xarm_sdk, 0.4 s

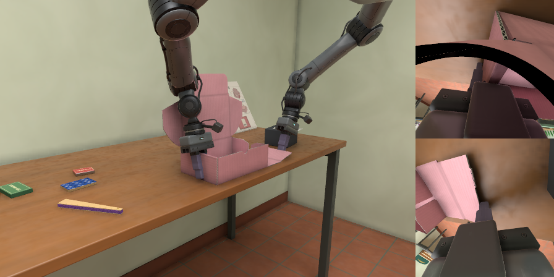R 405 -310 18, 0 39 -92, -1 -92 -39, 0. L 415 112 19, -26 1 -97, -1 -100 0, 14. Base. Camera -228 715 326, 70 -68 -22, -70 -72 0
right.set_servo_cartesian([405.2, -310.4, 17.9, -157.3, 0.2, -0.6])
right.set_gripper_position(0)
left.set_servo_cartesian([415.4, 112.5, 18.6, -179.7, 15.0, -0.5])
left.set_gripper_position(124)
base.move(0.0, 0.0, 0.0)

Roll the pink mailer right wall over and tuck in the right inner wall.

right.set_servo_cartesian([405.8, -251.3, 26.8, -148.1, -0.1, -0.1])
right.set_gripper_position(109)
left.set_servo_cartesian([406.0, 108.6, 10.4, -180.0, 17.8, -0.3])
left.set_gripper_position(86)
